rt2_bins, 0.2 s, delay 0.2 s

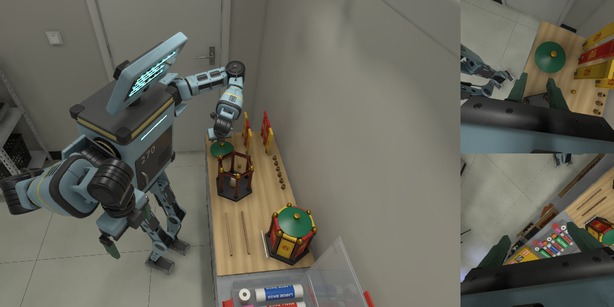R 378 -453 593, 0 0 -100, 0 100 0, 110. L 238 290 242, -32 39 -86, 77 64 0, 38. Base. Camera 735 -692 1273, -27 64 -72, 90 43 4

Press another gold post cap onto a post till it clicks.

0 128 128 128 128 128 128 0 128 128 128 128 128 128 166 118 143 144
